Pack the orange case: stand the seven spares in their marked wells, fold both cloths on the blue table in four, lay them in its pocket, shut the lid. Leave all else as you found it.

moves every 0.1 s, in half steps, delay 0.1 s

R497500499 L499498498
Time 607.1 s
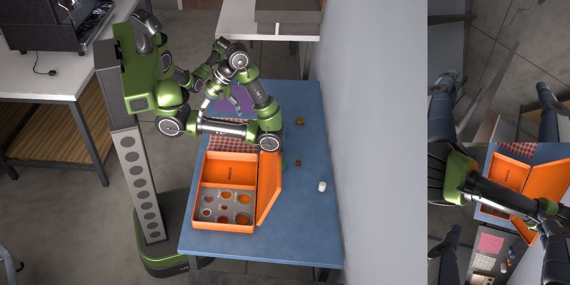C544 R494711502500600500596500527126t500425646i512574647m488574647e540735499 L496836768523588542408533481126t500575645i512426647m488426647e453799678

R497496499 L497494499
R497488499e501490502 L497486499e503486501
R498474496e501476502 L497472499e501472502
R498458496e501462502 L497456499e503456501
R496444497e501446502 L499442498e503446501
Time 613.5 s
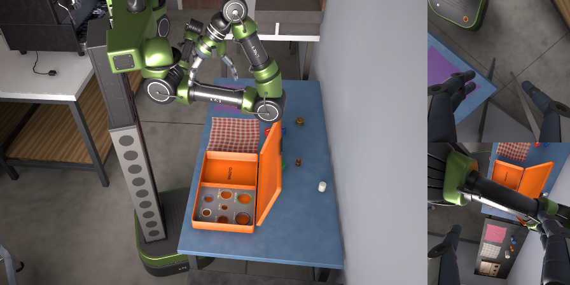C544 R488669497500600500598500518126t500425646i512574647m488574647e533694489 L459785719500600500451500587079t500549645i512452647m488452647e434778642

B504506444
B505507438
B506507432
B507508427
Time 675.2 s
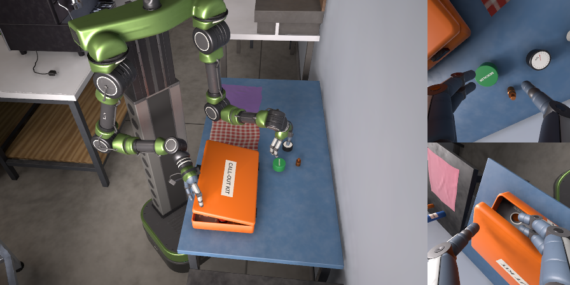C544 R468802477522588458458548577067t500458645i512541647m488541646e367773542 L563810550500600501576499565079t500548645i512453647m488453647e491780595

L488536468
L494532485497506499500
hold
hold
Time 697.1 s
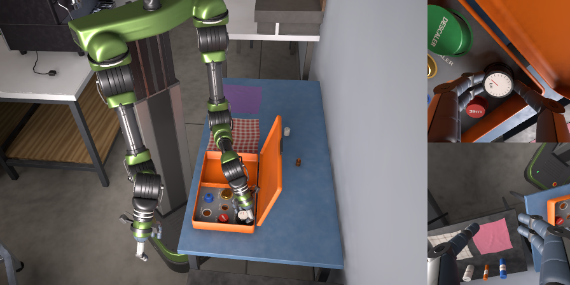C544 R435764405500600500530500595066t500458645i512541647m488540646e418765483 L515823471500600500554500416045t500531645i512469646m488469647e492776572

L499512503
L499510503
L499510503
L499508503
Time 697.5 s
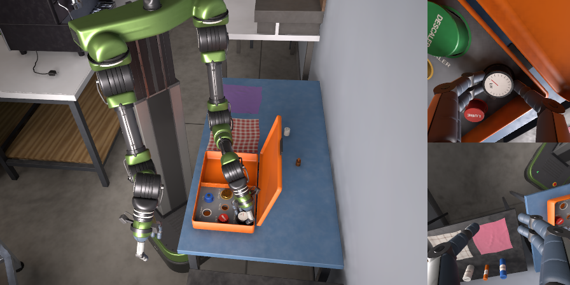C544 R435764405500600500530500595066t500458645i512541647m488540646e418765483 L515825471501600500554500416045t500531645i512469646m488469647e492776572

hold
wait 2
Lt500492499i500507499m500507499
Lt500499500i500501500m500500501
Lt500501500i500498500m500498500
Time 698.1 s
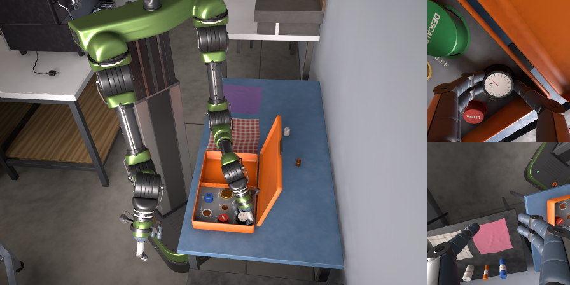C544 R435764405500600500530500595066t500458645i512541647m488540646e418765483 L515826471500600500554500416045t500532645i512469646m488469646e492776572

L499500503t500502500i500497500m500497500
Lt500503500i500496500m500496500
L500496504t500506500i500494500m500492500
L501478509500498500500t500506500i500494500m500492500
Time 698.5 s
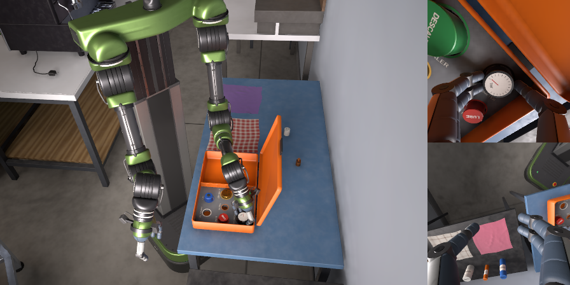C544 R435764405500600500530500595066t500458645i512541647m488540646e418765483 L514826471500600500554500416053t500536645i512465646m488466646e492776572

L502458515500496500500m500492500
L501436534498488501500m500498500
L502426559498478501500
L503426596498464504500
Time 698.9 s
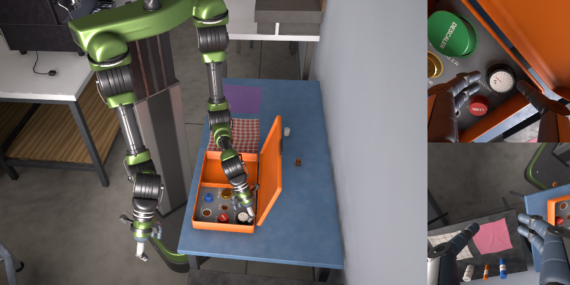C544 R435764405500600500530500595066t500458645i512541647m488540646e418765483 L515818475500600499558499419062t500540645i512461646m488460647e491777575

L505432627498454504500m500501500
L508438648497446506500
L511442658497442506500
L513444661497440506500
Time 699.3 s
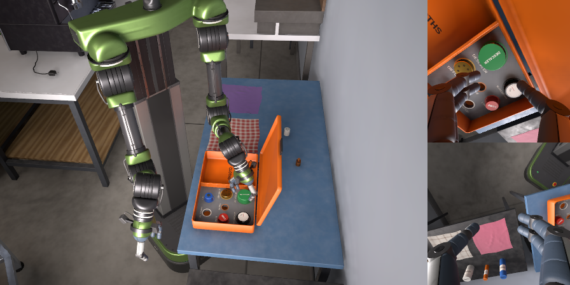C544 R435764405500600500530500595066t500458645i512541647m488540646e418765483 L516808496498600497578500437062t500540645i512461646m488460647e489779590

L514444663500438507500
L515448660501432509500
L515452660503426510500
L516460655505420509500
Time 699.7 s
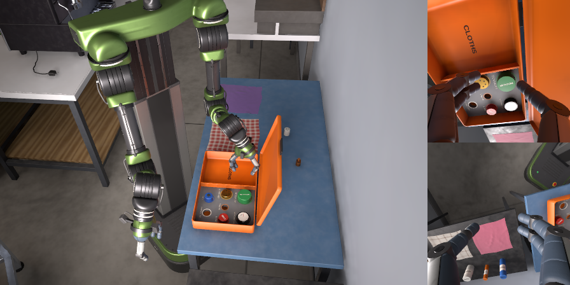C544 R435764405500600500530500595066t500458645i512541647m488540646e418765483 L518800518495600494593503464062t500540645i512461646m488460647e487780603

L521466652507418508500
L533472648508418509500
L550476645511420510500
L567480635511430510500
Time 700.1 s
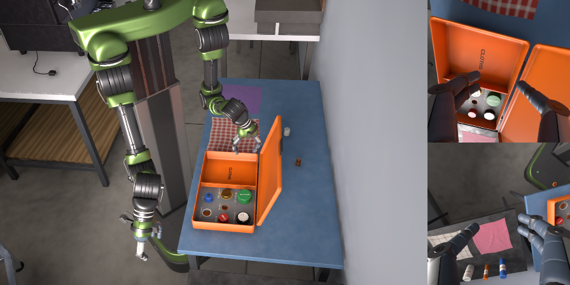C544 R435764405500600500530500595066t500458645i512541647m488540646e418765483 L522795542492600494599508507062t500540645i512461646m488460647e482778615

L582486626511442507500
L596496617511454503500
L605508612512462500500
L614522612511468496500
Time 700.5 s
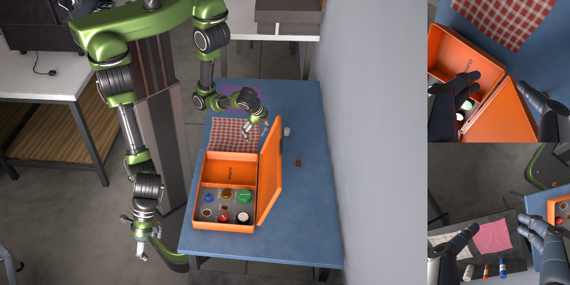C544 R435764405500600500530500595066t500458645i512541647m488540646e418765483 L535793561490599496592511538062t500540645i512461646m488460647e475778614

L618534612511472491500
L621542612509476488500
L621548612509476488500
L619552613505476488500
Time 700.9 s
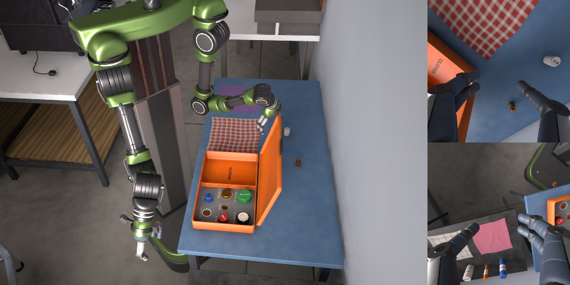C544 R435764405500600500530500595066t500458645i512541647m488540646e418765483 L555799581494600500584505554062t500540645i512461646m488460647e474778605

L619554613503476489500
L612560608501476490500
L600566597500478493500
L573566573501484495500
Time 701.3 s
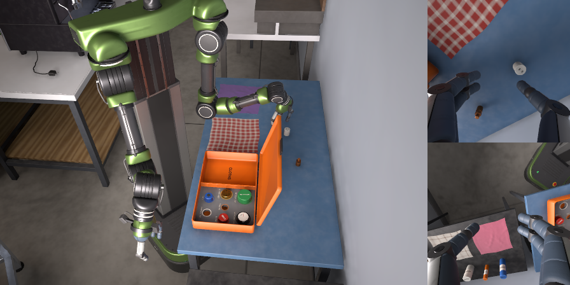C544 R435764405500600500530500595066t500458645i512541647m488540646e418765483 L573808597498600500576502565062t500540645i512461646m488460647e480780600

L547560549
L524542525501496497500
L511522510501498497500
hold
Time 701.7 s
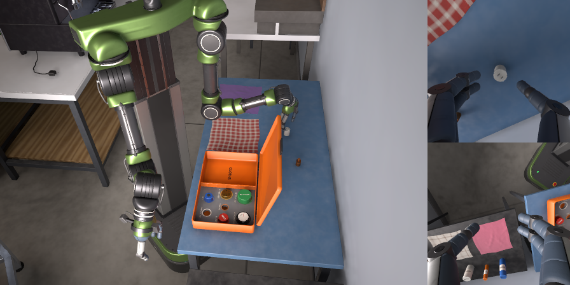C544 R435764405500600500530500595066t500458645i512541647m488540646e418765483 L579815603499600500574501568062t500540645i512461646m488460647e483780599

L501502502
hold
hold
L499512503t500496500i500504500m500504500
L499524503t500495500i500505500m500505500
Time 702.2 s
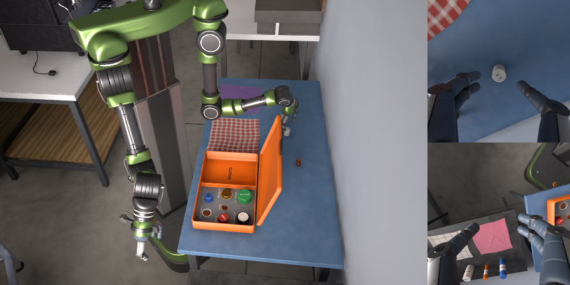C544 R435764405500600500530500595066t500458645i512541647m488540646e418765483 L580816603500600500573500568062t500540645i512461646m488460647e483780599

L498536504m500505500
L499540503t500495500i500505500m500505500
L499540503t500495500i500505500m500505500
L499536503i500505500m500505500
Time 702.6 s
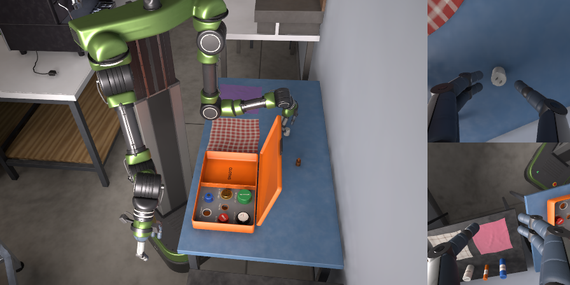C544 R435764405500600500530500595066t500458645i512541647m488540646e418765483 L579821603500600500573500568051t500534645i512467646m488466647e482780599

L498526501t500496500i500505500m500505500
Lt500496500i500505500m500505500
Lt500496500i500505500m500505500
Lt500496500i500505500m500505500
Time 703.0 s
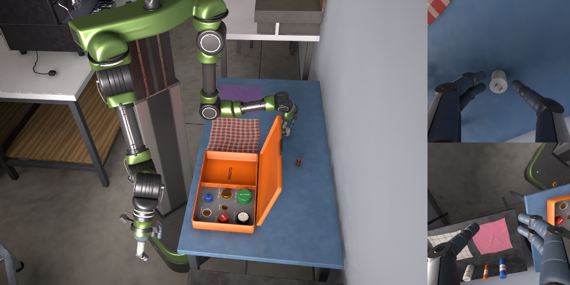C544 R435764405500600500530500595066t500458645i512541647m488540646e418765483 L579825603500600500573500568040t500530645i512472646m488472647e481780599

Lt500496500i500505500m500505500
Lt500496500i500505500m500505500
Lt500496500i500505500m500505500
Lt500496500i500505500m500505500
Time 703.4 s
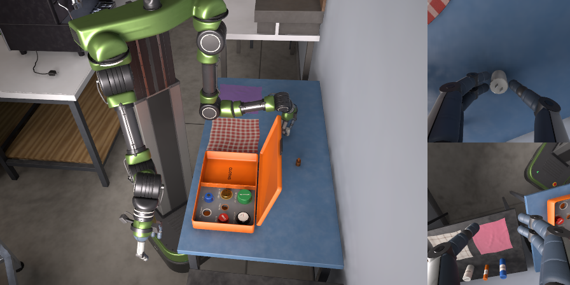C544 R435764405500600500530500595066t500458645i512541647m488540646e418765483 L579826603500600500573500568031t500525645i512477646m488477647e481780599

Lt500496500i500505500m500505500
Lt500496500i500505500m500505500
Lt500500501i500501500m500501500
Lt500495498i500504498m500504498
Lt500489496i500508497m500508497
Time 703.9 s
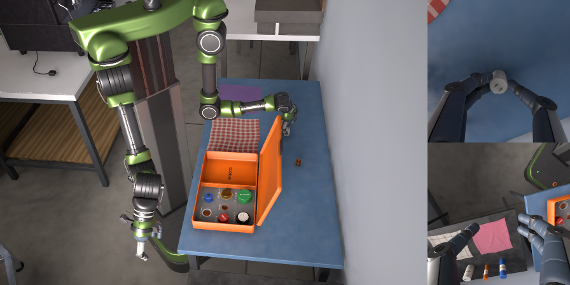C544 R435764405500600500530500595066t500458645i512541647m488540646e418765483 L579825603500600500573500568024t500523646i512482647m488481647e481780599

Lt500484494i500511496m500511496
Lt500486495
Li500511496m500512496
L498496501
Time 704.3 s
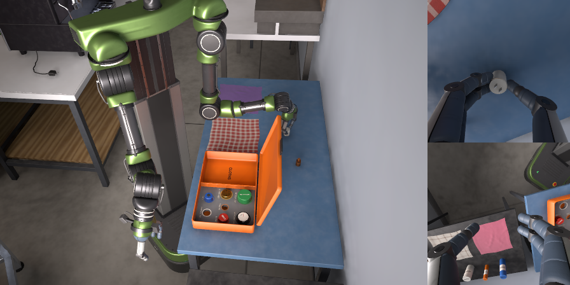C544 R435764405500600500530500595066t500458645i512541647m488540646e418765483 L579826603500600500573500568021t500520645i512482646m488482646e481780599

L495478499
L487454494500498500500
L466428478501498502500
L444410459503496505500
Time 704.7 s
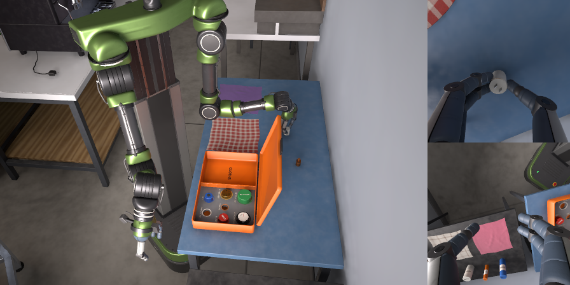C544 R435764405500600500530500595066t500458645i512541647m488540646e418765483 L578822602500600500573500568021t500520645i512482646m488482646e480780599

L417404437504496507500
L397406423505500509500
L385412414503506510500
L380418410503516510500
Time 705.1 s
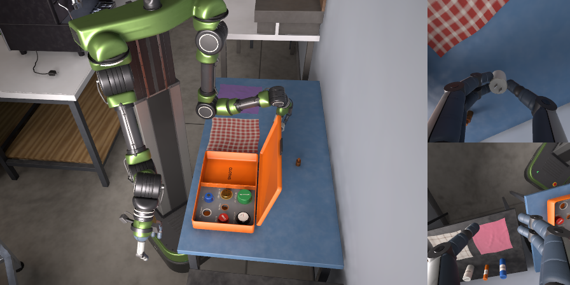C544 R435764405500600500530500595066t500458645i512541647m488540646e418765483 L566807593497600503572500569021t500520645i512482646m488482646e476779603

L381426403500528512500
L381436398498540513500
L385456394497550511500
L388476392496556509500
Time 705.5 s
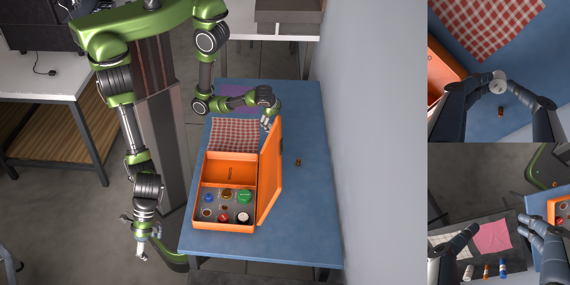C544 R435764405500600500530500595066t500458645i512541647m488540646e418765483 L547795577493600505582503557021t500520645i512482646m488482646e474778609

L393498391495560507500
L396510389496562505500
L396520389494566501500
L395522388491572501500
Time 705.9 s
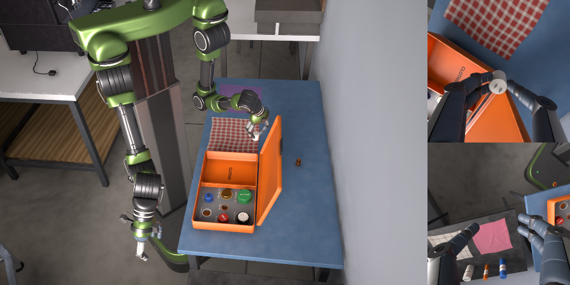C544 R435764405500600500530500595066t500458645i512541647m488540646e418765483 L533794562492599506594506532021t500520645i512482646m488482646e476778615

L397518391488578500500
L402512395487584501500
L406508398487586501500
L407508397487586501500
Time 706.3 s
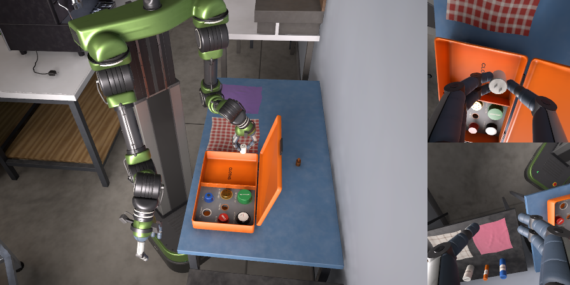C544 R435764405500600500530500595066t500458645i512541647m488540646e418765483 L515797542495600504599506486021t500520645i512482646m488482646e484778618

L407514388488584500500
L408522378490582499500
L409530368492578498500
L411538360495572499500
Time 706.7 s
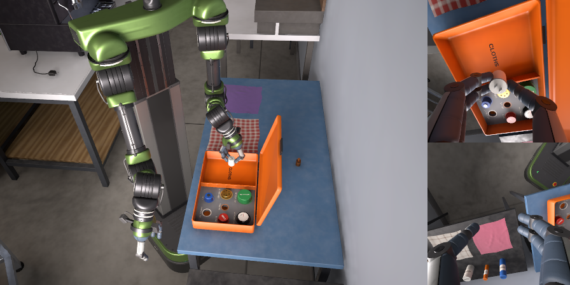C544 R435764405500600500530500595066t500458645i512541647m488540646e418765483 L501800524497600501583503444021t500520645i512482646m488482646e488779611

L414540356496566498500
L414540353497564499500
L416538357497564499500
L420536364497562499500
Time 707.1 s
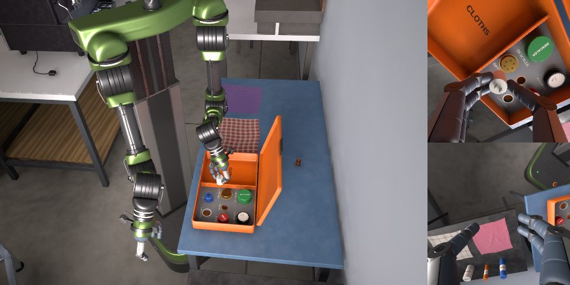C544 R435764405500600500530500595066t500458645i512541647m488540646e418765483 L490805504499600501561502420021t500520645i512482646m488482646e488780598

L432540387497552499500
L447542413497542499500
L464548442497528499500
L478548466497518499500
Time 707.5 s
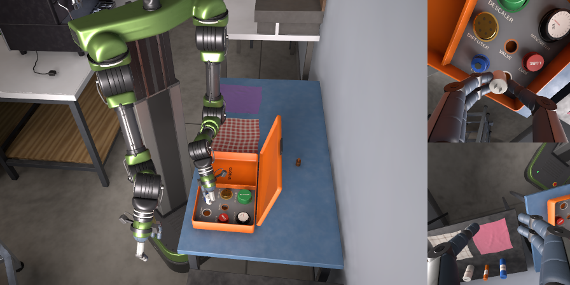C544 R435764405500600500530500595066t500458645i512541647m488540646e418765483 L477812484500600501532501405021t500520645i512482646m488482646e485778582

L488536484
hold
L499508498498502501500
L501502502
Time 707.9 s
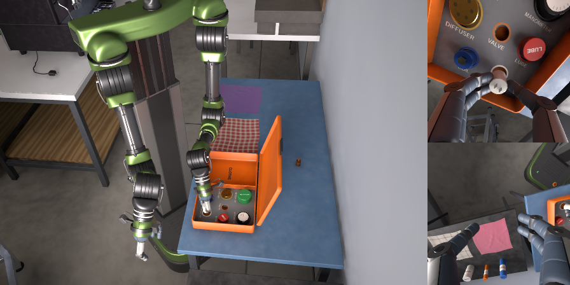C544 R435764405500600500530500595066t500458645i512541647m488540646e418765483 L475818480500600501527500404021t500520645i512482646m488482646e485778581

hold
hold
hold
L502502503
L502506503
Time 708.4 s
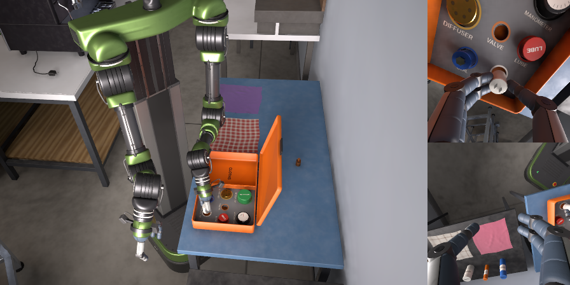C544 R435764405500600500530500595066t500458645i512541647m488540646e418765483 L476818480500600500526500404021t500520645i512482646m488482646e485778581

L502510503
L502512503
L502512503
L502512503
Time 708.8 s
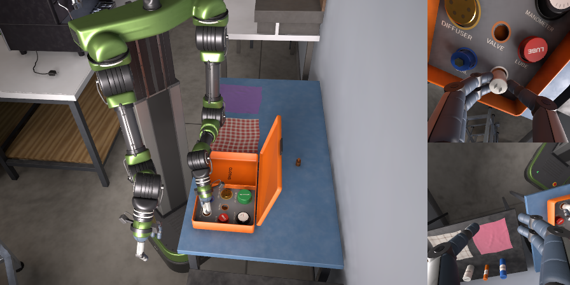C544 R435764405500600500530500595066t500458645i512541647m488540646e418765483 L476820480500600500527500404021t500520645i512482646m488482646e485778582

L501512502
L501512502
L501512502
L501514502
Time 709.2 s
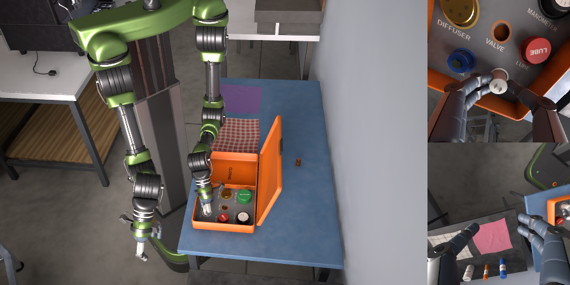C544 R435764405500600500530500595066t500458645i512541647m488540646e418765483 L476822480500600500527500404021t500520645i512482646m488482646e485778582

L499514503
L499512503
hold
hold
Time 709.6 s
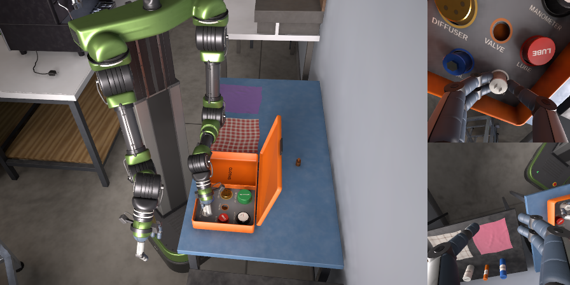C544 R435764405500600500530500595066t500458645i512541647m488540646e418765483 L476824480500600500527500404021t500520645i512482646m488482646e485778582

hold
Lt500490497i500509497m500509497
L501498502t500497499i500503499m500503499
Lt500501500i500499500m500499500
Lt500502500i500498500m500498500
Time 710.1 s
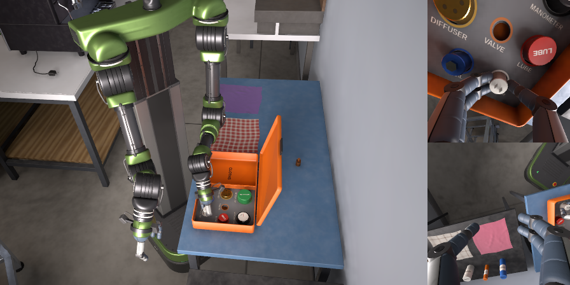C544 R435764405500600500530500595066t500458645i512541647m488540646e418765483 L476824480500600500527500404023t500522645i512482646m488481647e485778582

Lt500503500i500497500m500497500
L500496504t500504500i500496500m500496500
L502478508t500508500i500490500m500490500
L505458513500496500500t500506500m500492500
L514442529501490502500
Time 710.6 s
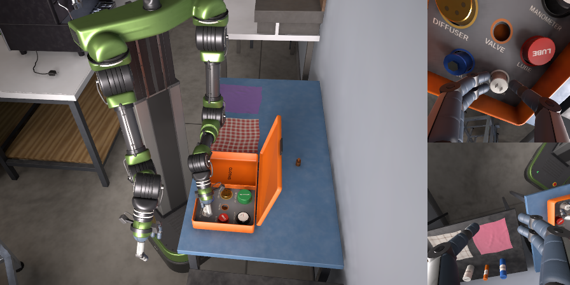C544 R435764405500600500530500595066t500458645i512541647m488540646e418765483 L476822481500600500527500404039t500529645i512473646m488473647e485778583

L526436552502482503500
L542442584505468504500
L558452612507458505500
L569460634510448506500
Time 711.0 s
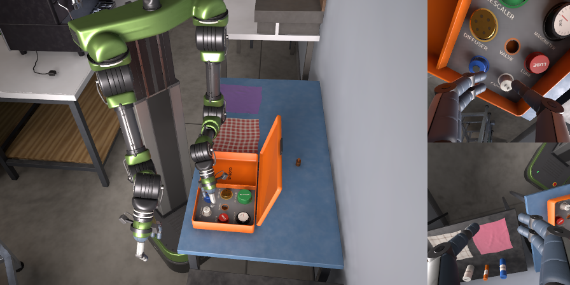C544 R435764405500600500530500595066t500458645i512541647m488540646e418765483 L482813491497600502540503409042t500530645i512470646m488471647e486779590

L575462644511444507500
L575464648513440506500
L574466651514438504500
L569470654514434501500
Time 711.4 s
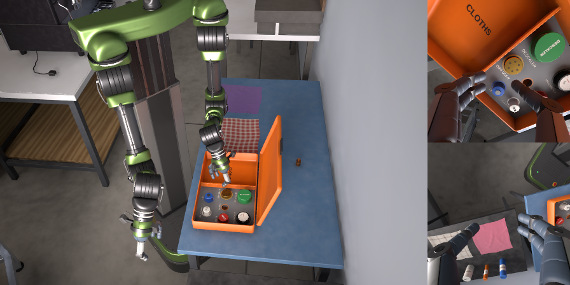C544 R435764405500600500530500595066t500458645i512541647m488540646e418765483 L494807514492600506566509426043t500530645i512470646m488471647e488780605

L567476658515430498500
L570478656517426497500
L577480652518424494500
L591474639519424493500
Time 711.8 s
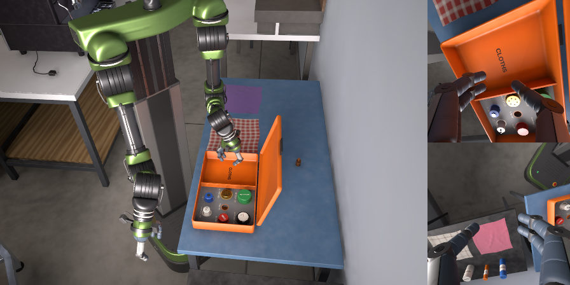C544 R435764405500600500530500595066t500458645i512541647m488540646e418765483 L505803538490599510590514458043t500530645i512470646m488471647e485777620

L603466625519424493500
L614460612517422493500
L618456603513420490500
L615458597507418489500
